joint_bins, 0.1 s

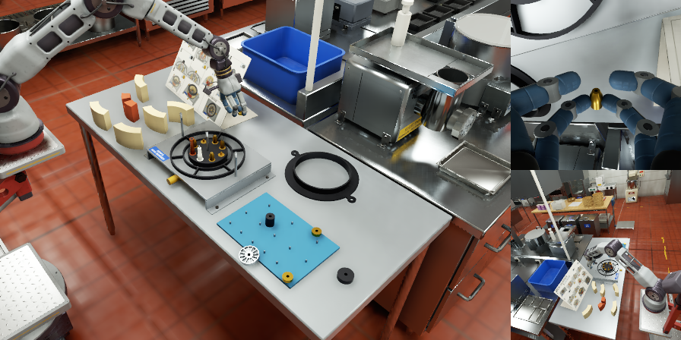R joints 24 50 77 -18 39 -86, 922 -348 118, 15 -28 -95, 29 93 -23, 26, tips 18 -21 131, 18 20 130, -18 14 147, -18 -13 147. Torso joints 432. Base. Camera 29 -1384 1012, 53 55 -65, 74 -67 3

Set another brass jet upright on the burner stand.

123 127 132 107 140 122 54 128 128 128 128 128 128 128 128 128 128 128 128 128 128 128 128
